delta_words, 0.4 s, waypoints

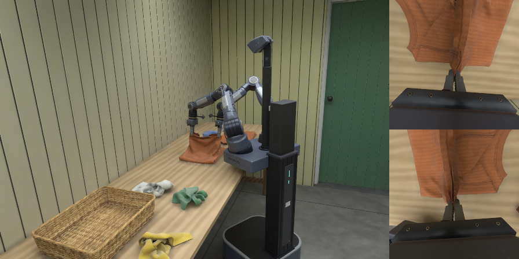R 154 647 2049, -14 98 -12, 38 17 91, 3. L -53 649 2139, -9 99 -6, -40 -9 -91, 4. Base. Camera 1612, -1 28 96, 100 5 0

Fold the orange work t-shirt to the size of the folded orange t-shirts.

R right 1 down 3 away 3 tipleft 1 close 3 L right 1 down 3 away 2 tipleft 1 close 2 B500500500
